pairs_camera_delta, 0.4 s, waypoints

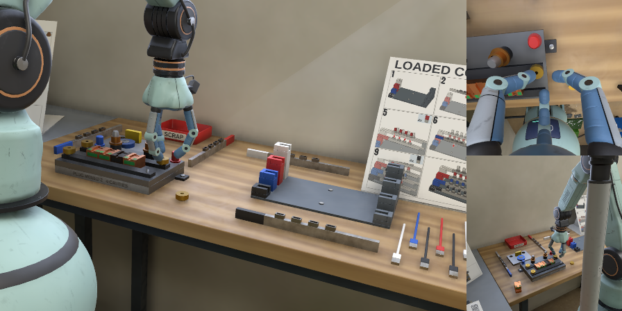R -132 -10 1012, -7 95 31, 53 30 -79, 30, tips 0 -23 147, 20 11 146, -20 12 147. Base. Camera 381, 7 -95 -31

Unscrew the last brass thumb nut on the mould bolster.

position x=-9 y=+10 z=+20 rotation rx=-1.7 ry=+23.2 rz=+7.8 grip=-1 thumb thumb_x=+0 thumb_y=+1 thumb_z=+0 index index_x=+0 index_y=-1 index_z=+0 middle middle_x=+0 middle_y=+0 middle_z=+0 | base forward=+0 left=+0 turn_left=+0.0
